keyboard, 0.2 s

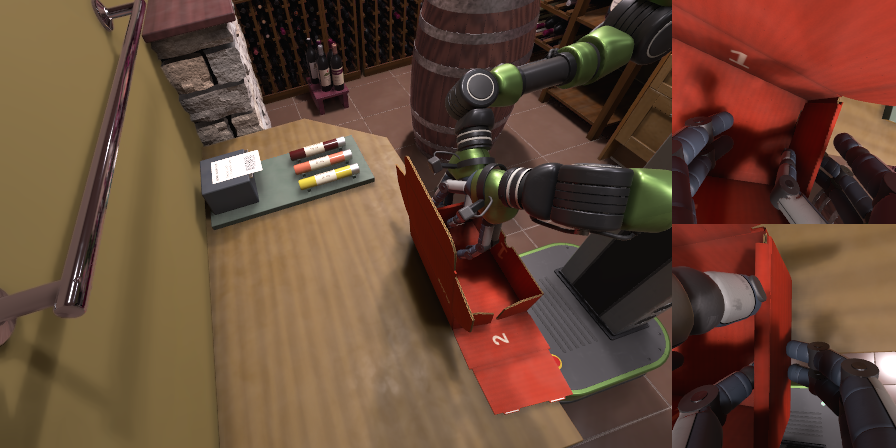R 166 563 435, -27 92 -29, -29 21 93, 7, tips 0 -14 144, 12 10 146, -12 9 145. L 153 515 378, -39 90 19, -45 -36 82, 89, tips 0 54 146, 12 -52 147, -12 -53 147. Base. Camera 1410, -10 78 61, 99 12 0

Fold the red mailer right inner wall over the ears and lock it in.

R> x7 L> f8
